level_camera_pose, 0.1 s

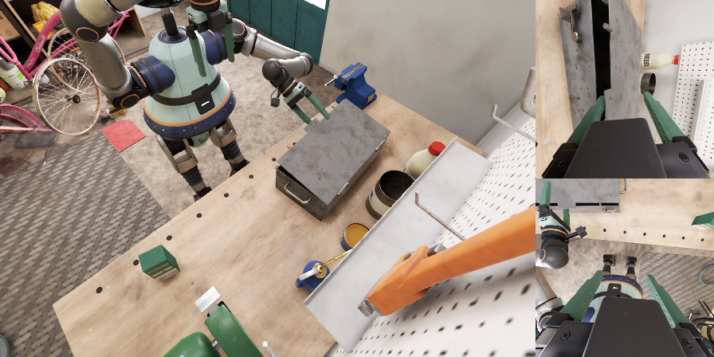R -133 402 617, 0 100 0, -74 0 -68, 80. L 173 648 663, 71 55 -44, 47 -83 -29, 70. Camera 838, 0 84 55, 100 1 0
R467601404500600500426500432080 L543662416571555456547417471070

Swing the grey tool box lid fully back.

L547650413571554455546416471074
